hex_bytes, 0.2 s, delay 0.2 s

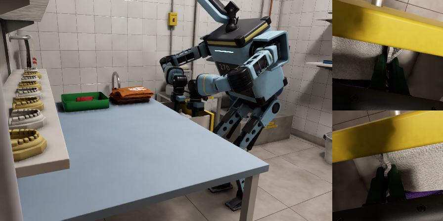R 79 463 1545, -7 99 9, 44 12 -89, 7. L 176 462 1351, 1 99 -11, 45 -10 -89, 7. Base. Camera 1129, 1 28 96, 100 -3 0

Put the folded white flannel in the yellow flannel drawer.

8057C87EC7F97FC802C328038357E9800800800BD0800800800
